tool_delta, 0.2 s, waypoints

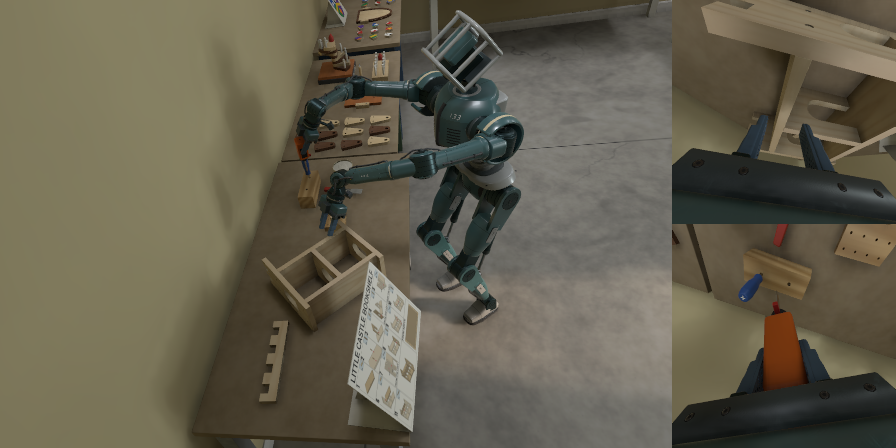R -330 1063 1617, -48 87 12, 32 31 -90, 42. L -246 1200 1253, -41 86 -30, 59 0 -81, 45. Base. Camera 1386, -12 68 72, 99 17 0

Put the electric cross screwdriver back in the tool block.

R503492521497501518490 L500500500 B500500500
